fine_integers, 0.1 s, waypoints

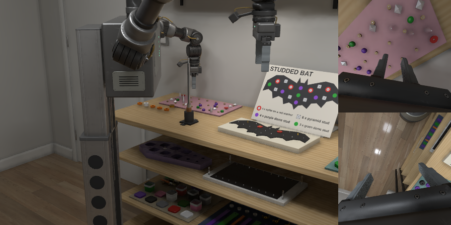R 477 -416 450, 0 0 -100, 0 100 0, 110. L 271 761 103, 0 -1 -100, -5 100 -1, 32. Base. Camera 286 -1647 679, -6 95 -29, 100 6 -2
47654,-41574,45018,9,31412,2,11000,27095,76092,10267,786,-31371,113,3214,0,0,0

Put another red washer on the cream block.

47693,-41607,44990,10,31415,-4,11000,23160,82820,10129,3499,-31208,72,3314,41,0,4
